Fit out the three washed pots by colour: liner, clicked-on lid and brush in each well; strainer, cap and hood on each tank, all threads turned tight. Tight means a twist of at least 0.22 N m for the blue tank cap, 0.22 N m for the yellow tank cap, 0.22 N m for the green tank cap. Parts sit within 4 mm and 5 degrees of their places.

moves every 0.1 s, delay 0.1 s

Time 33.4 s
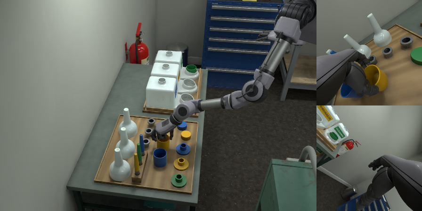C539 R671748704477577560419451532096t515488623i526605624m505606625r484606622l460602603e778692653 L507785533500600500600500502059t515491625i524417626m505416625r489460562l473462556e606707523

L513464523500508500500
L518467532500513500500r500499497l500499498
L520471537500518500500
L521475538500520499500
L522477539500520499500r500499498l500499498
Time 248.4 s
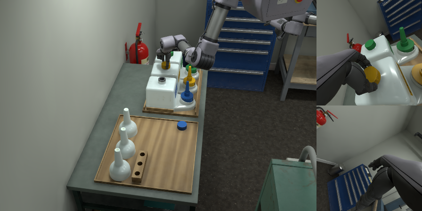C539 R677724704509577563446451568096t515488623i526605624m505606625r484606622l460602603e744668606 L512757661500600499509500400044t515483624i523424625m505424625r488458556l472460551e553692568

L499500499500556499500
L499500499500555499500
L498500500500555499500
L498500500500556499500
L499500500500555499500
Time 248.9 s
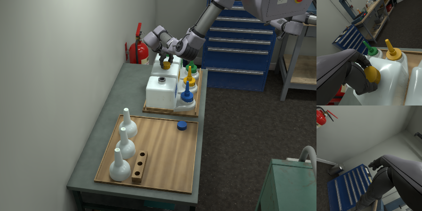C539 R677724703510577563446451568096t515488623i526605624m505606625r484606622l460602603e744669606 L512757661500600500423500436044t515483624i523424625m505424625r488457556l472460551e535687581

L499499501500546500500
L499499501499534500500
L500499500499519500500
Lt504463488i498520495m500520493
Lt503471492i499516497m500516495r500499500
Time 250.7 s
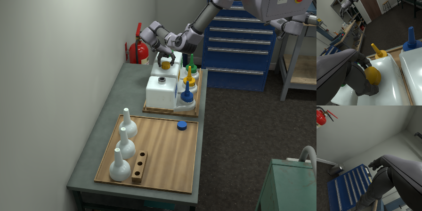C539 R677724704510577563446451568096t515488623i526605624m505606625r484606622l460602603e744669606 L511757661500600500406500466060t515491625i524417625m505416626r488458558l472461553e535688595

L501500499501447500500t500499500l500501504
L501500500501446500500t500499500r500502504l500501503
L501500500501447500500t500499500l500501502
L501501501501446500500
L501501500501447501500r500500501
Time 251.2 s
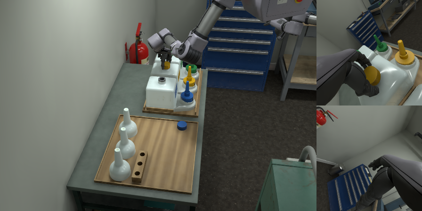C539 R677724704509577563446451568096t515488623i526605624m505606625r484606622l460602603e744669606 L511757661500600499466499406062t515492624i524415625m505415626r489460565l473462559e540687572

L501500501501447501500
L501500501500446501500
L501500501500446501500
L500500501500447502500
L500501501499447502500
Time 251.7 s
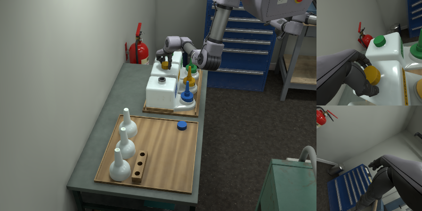C539 R677724704510577563446451568096t515488623i526605624m505606625r484606622l460602603e744669606 L512757661502600500557499418062t515492624i524415625m505415626r489460566l473462559e563695570

L500501501499446501500
L500500502499445501500
L500500501499446501500
L500500501499447501500
L500500501499456501500
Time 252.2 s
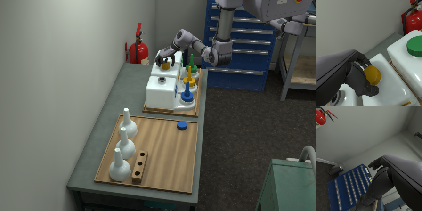C539 R677724704510577563446451568096t515488623i526605624m505606625r484606622l460602603e744669605 L512757661501600501600499496062t515492624i524415625m505415626r489460566l473462559e577700589

L500499501498467501500
L500499500498482500500
L500500500499493500500
hold
hold
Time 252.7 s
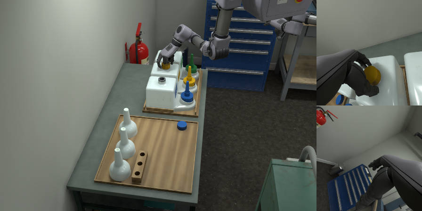C539 R677724704510577563446451568096t515488623i526605624m505606625r484606622l460602603e744669606 L511757661500600500590500544062t515492624i524415625m505415626r489460566l473462559e576700602

Lt500498500i500502500m500502500
Lt500495500i500505500m500505500
Lm500505500
Lt500495500i500505500m500505500
Lt500496500i500505500m500506500
Lt500496500i500505500m500506500
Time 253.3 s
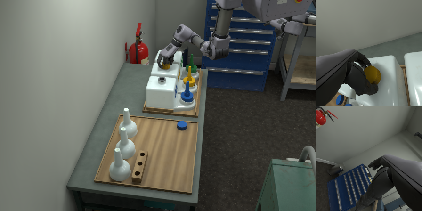C539 R677724704510577563446451568096t515488623i526605624m505606625r484606622l460602603e744669606 L511757661500600500590500544052t515487624i523420625m505420626r489460566l473462559e576700602

Lt500496500i500499500m500501500
L501500500t501486498i500507499m500507498r500500499l500500499
Lt502471493i499515497m500514495r500500497l500500498
Lt504460487i498522495m500521492l500500497
L500500500500502500500r500500497
L500500500500511500500t504460487i498523495m500522493r500500497l500500498
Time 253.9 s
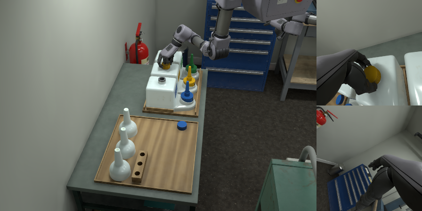C539 R677724704510577563446451568096t515488623i526605624m505606625r484606622l460602603e744669606 L512757661500600500590500544045t515482624i523422625m505423625r489460564l473462557e576700602

L500500500500523500500l500500498
L501500499500538500500r500500497l500500498
L501500499500548500500
L501500499500554500500t505460486r500499497l500499498
L500500499500555500500
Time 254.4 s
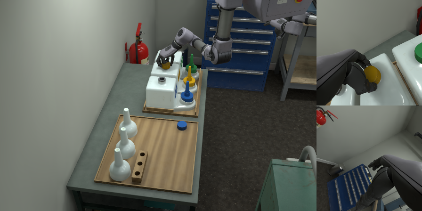C539 R677724704510577563446451568096t515488623i526605624m505606625r484606622l460602603e744669606 L512757661500600500600500497044t515483624i523423625m505424625r489460560l473462554e578700590

L500500499501556500500
L500500499501556500500t504460486r500499498l500499498
L500500499500556500500
L500500499500556500500
L500500498500556499500r500499499l500499499
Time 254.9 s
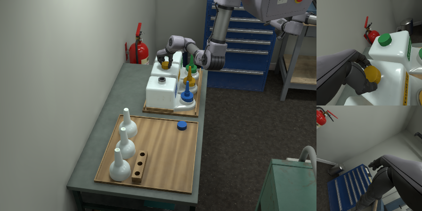C539 R677724704509577563446451568096t515488623i526605624m505606625r484606622l460602603e744668606 L512758661499600499554500416044t515482624i523423625m505424625r488458556l472461551e564696571

L500500498500555499500
L500500499500555499500
L500500499500555498500
L500500500500556498500
L500500500500556499500
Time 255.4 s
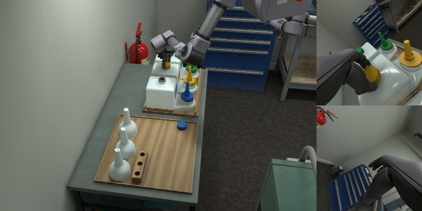C539 R677724704509577563446451568096t515488623i526605624m505606625r484606622l460602603e744669606 L511758661499600500461499408044t514482624i523423625m505424625r488457555l472460550e540688573

L500500500500556499500
L500500500499554499500
L500499500499544499500
L500499500499533499500
L500499500499520500500
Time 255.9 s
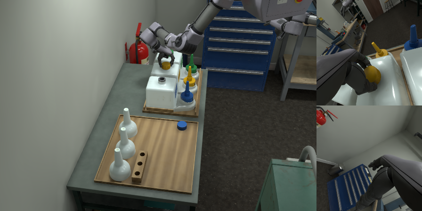C539 R677724704510577563446451568096t515488623i526605624m505606625r484606622l460602603e744669605 L511758661500600501403500475044t514482624i523423625m505424625r488457555l472460550e535688598

hold
Lt504467490i498519496m500518494r500499500
Lt504471492i499517497m500516495
Lt504469492m500517495
Lt503478495i499512498m500512497
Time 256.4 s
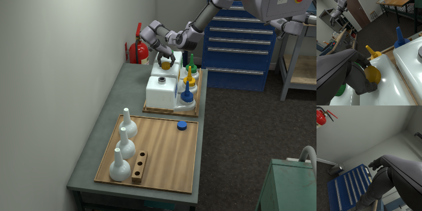C539 R677724704510577563446451568096t515488623i526605624m505606625r484606622l460602603e744669606 L511758661500600500400500492045t515483624i523423625m505424626r488457555l472460550e536688604

L500499500t501492499i500504499m500504499
Lt499500500i500499500m500499500
L500498500500498500500
L500498500500496500500t499500500i500499500m500499500
L500499500500493500500i500499500m500499500
L500501499500490500500t501502500i500497500m500497500
L500501499500483500500t501506499i501494500m500494500r500502503l500501503
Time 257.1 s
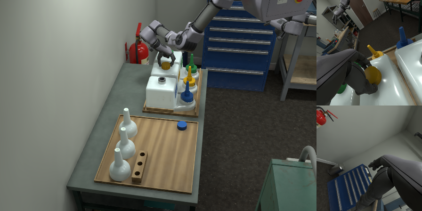C539 R677724704510577563446451568096t515488623i526605624m505606625r484606622l460602603e744669606 L511757661500600500401500485050t514486625i523421625m505421626r488457555l472460550e536688603

L500500499500475500500t502509499i501492500m500492500r500501505l500501504
L500500499500463500500t501505500i500495500m500495500r500501505l500501504
L501501499500453500500t500501501i500499500m500499500r500501505l500501505
L501501499501447500500r500501505l500501504
L501500500501447500500t500498500i500502500r500501504l500501504
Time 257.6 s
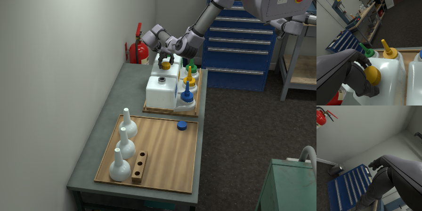C539 R677724704509577563446451568096t515488623i526605624m505606625r484606622l460602603e744669606 L511758661500600499427499432064t515493625i524414625m505415626r488459562l473462556e535688586

L501500500501446500500r500501503
L501501500501446500500
L501501501501447501500
L501500501501447501500
L502500501501446501500
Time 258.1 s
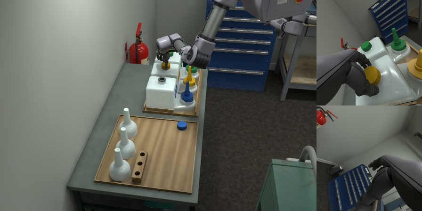C539 R677724704510577563446451568096t515488623i526605624m505606625r484606622l460602603e744669606 L511758661501600499513499401061t515491624i524415625m505415626r489460566l473462559e548690568

L501500501500447501500
L500501501500447502500
L500500501499446502500
L500501501499446501500
L500500502499447501500
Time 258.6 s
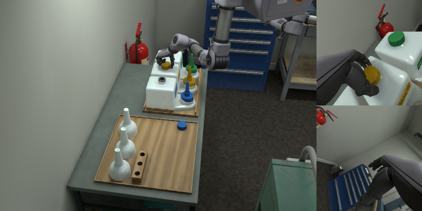C539 R677724703510577563446451568096t515488623i526605624m505606625r484606622l460602603e744669605 L512758661501600501588499452061t515491624i524415625m505415626r489460566l473462559e572698576

L500500501499446501500
L500500501499448501500
L499500501499457501500
L500499501498468501500
L501499500498481500500
